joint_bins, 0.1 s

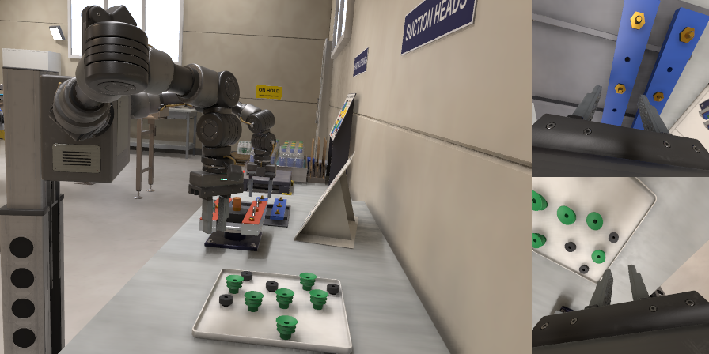R joints 137 66 -137 125 -78 13 20, 389 -450 167, 0 0 -100, -84 -55 0, 27. L joints 103 29 -124 78 -65 17 36, 606 310 72, 0 0 -100, 97 -25 0, 61. Torso joints 700. Base. Camera 328 -1397 450, 17 97 -18, 98 -16 7

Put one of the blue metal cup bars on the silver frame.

128 128 128 128 128 128 128 63 127 128 128 128 129 127 128 142 128 128 128 128
